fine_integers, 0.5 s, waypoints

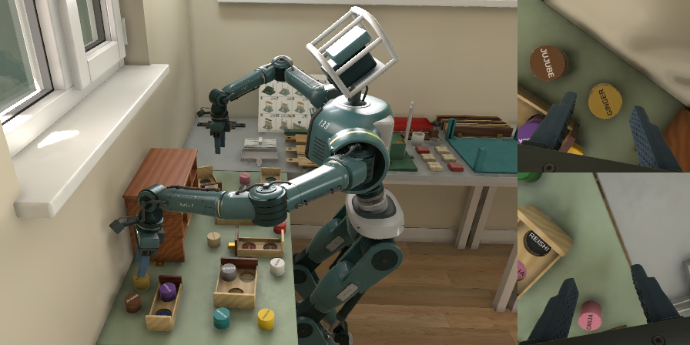R 481 -298 122, 1 0 -100, -17 -99 0, 56. L 627 373 80, 25 10 -96, 38 -92 0, 56. Base. Camera 291 1267 851, 2 -88 -47, -100 -3 1
48092,-29827,12176,-31294,2663,-146,5572,62704,37309,7990,-30040,-5938,-4162,5631,0,0,0

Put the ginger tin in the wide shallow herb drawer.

48102,-29793,12185,-31292,2663,-144,5572,63209,36952,4233,-30059,-5501,-4510,5631,1,2,0
